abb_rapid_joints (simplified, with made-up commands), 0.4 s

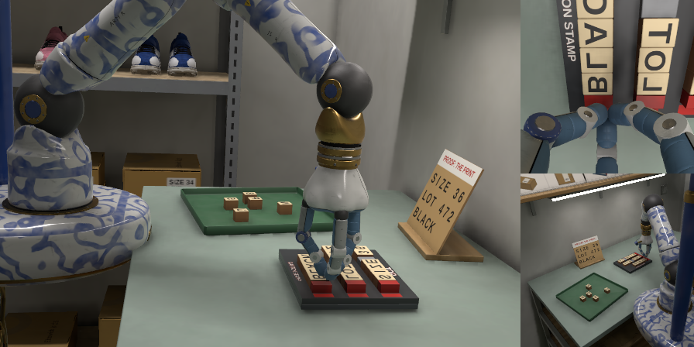R joints 19 40 -20 90 16 53 -14, 489 -279 58, 0 1 -100, 86 -51 -1, 2, tips 0 -8 146, 8 5 146, -8 4 147. Torso joints 537. Base. Camera 260 -1115 372, 14 97 -21, 99 -13 5
MoveAbsJ [19.0,40.1,-20.4,89.9,16.4,53.4,-14.0], v10, fine, tool0;
g_MoveTo 1.8;
Set_thumb [0.0,-8.3,146.2];
Set_index [7.9,5.0,145.8];
Set_middle [-7.9,4.1,146.7];
Set_torso [536.6];
Set_base [0.0,0.0,0.0];

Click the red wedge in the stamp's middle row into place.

MoveAbsJ [18.5,45.5,-19.7,80.5,16.7,57.4,-11.0], v100, fine, tool0;
g_MoveTo 0.1;
Set_thumb [0.0,-7.5,146.1];
Set_index [7.0,4.7,146.2];
Set_middle [-7.2,3.7,146.4];
Set_base [-0.1,0.1,0.0];
